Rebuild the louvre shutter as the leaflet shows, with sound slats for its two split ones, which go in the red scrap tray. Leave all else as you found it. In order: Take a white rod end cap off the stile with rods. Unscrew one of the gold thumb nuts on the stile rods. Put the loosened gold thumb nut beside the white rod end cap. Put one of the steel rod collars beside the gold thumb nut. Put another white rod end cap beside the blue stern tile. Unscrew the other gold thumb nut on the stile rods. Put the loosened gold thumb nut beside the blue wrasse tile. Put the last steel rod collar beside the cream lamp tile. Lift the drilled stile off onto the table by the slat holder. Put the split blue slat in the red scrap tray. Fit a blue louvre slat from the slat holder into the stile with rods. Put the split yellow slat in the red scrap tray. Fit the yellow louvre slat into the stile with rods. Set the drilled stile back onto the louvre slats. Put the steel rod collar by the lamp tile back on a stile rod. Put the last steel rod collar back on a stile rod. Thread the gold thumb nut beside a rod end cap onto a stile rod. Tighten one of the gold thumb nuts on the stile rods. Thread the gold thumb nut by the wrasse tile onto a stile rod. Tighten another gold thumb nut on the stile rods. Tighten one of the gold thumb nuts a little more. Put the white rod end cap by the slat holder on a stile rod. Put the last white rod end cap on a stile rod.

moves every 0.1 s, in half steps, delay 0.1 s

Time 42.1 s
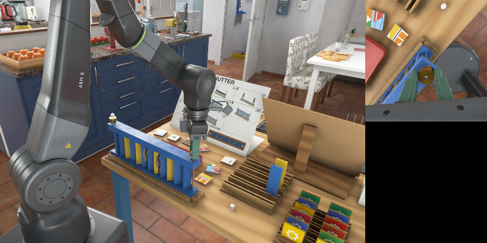C527 R511615422500600500534500406025e455490390

R500498500500476500500
hold
hold
R498498499501500498510
R498498499501500498509
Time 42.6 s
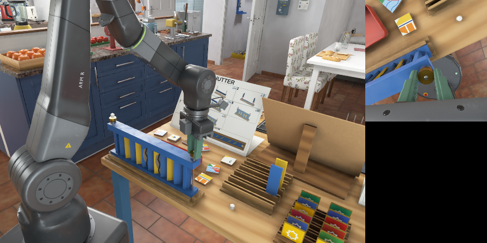C527 R511615422500600500552500415025e455490390

hold
hold
R498500499500510500500
R499500498500550500500
R499500498500594500500
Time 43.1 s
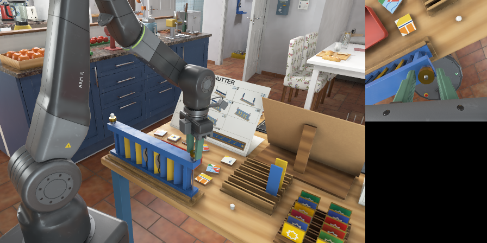C527 R511615422500600500545500411034e455490390

R498498499500614500500
R498498499500618500500
R498500499500618500500
R498500499500618500500
R500498500500618500500
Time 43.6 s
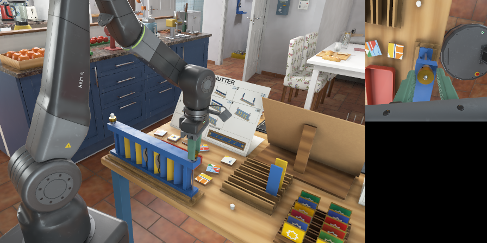C527 R511615422500600500442500418034e455490390

R500498500500616500500
R498500499500616500500
R498500499500618500500
R498498499500618500500
R498498499500618500500
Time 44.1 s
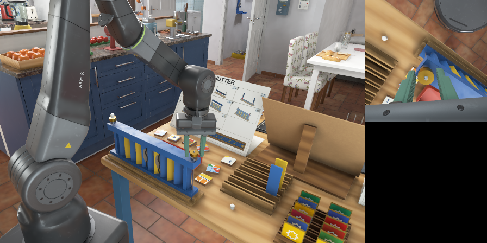C527 R512615422500600500404500528034e455490390

R498500499500618500500
R498500499500618500500
R498498499500616500500
R498498499500616500500
R499500498500618500500
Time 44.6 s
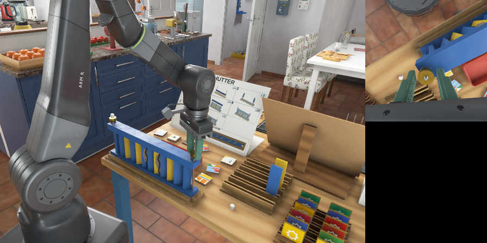C527 R511615422500600500472500596034e455490390

R499500498500618500500
R498498499500618500500
R498498499500618500500
R498500499500618500500
R500500500501618498500
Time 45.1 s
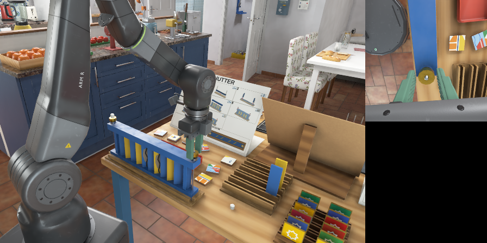C527 R511615422499600500582501557034e455490390

R500498500501616498500
R498498499500616500500
R498500499500618500500
R498500499500610500500
R498498499500568500500
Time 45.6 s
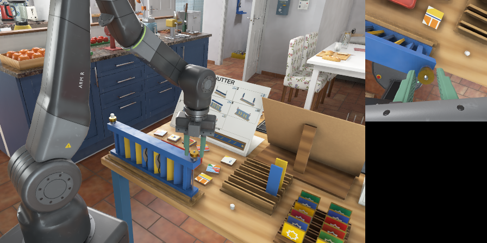C527 R512615422500600500592500462034e455490390

hold
hold
R498500499501500498500
hold
R498498499500500500500
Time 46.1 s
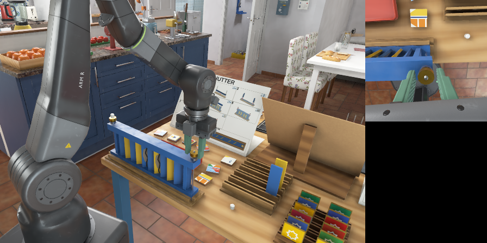C527 R511615422500600500583500444034e455490390

hold
hold
R499500498500500500466
hold
R498500499
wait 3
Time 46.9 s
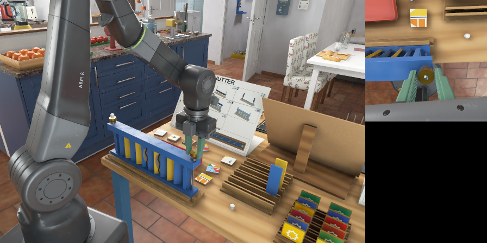C527 R512615422500600500583500444025e455490390

R498498499500492500500
R498498499500450500500
R498498499500406500500
R498498499500386500500
R498498499500382500500
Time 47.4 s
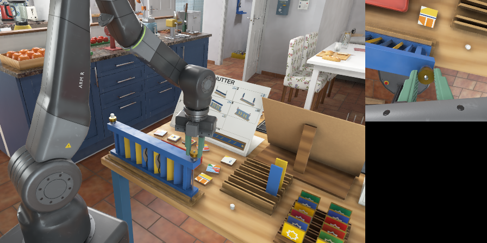C527 R512615422500600500599500489025e455490390

R498498499500382500500
R498498499500382500500
R498498499500382500500
R498498499500382500500
R498498499500382500500
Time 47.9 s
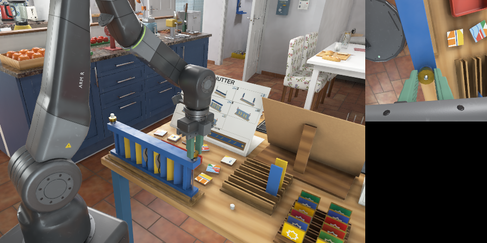C527 R512615422500600500542500591025e455490390

R498498499500384500500
R498498499500384500500
R498498499500382500500
R498498499500382500500
R498500499500382500500
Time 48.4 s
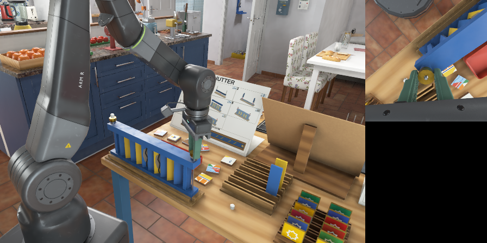C527 R512614422500600500446500584025e455490390

R499500498500382500500
R499498498500382500500
R498498499500382500500
R498498499500384500500
R498498499501384498500
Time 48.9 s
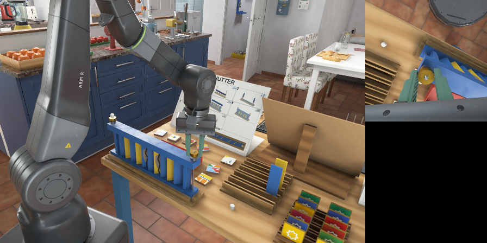C527 R512615422499600500403499477025e455490390

R499498498501382498500
R499498498500382500500
R498500499500382500500
R498500499500382500500
R498498499500382500500
